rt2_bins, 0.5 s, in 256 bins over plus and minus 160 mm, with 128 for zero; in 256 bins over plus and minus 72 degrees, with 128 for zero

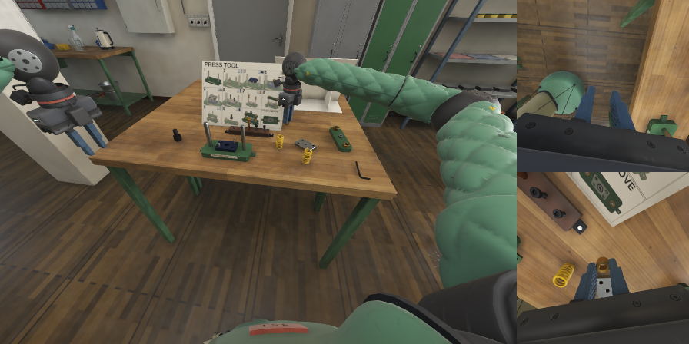R 819 -300 951, 0 0 -100, 62 -78 0, 21. L 623 339 1031, 0 0 -100, 86 -50 0, 26. Camera 143 -17 1309, 71 -16 -69, -21 -98 0

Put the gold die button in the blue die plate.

0 116 225 131 128 128 128 255 128 128 128 128 128 128 195
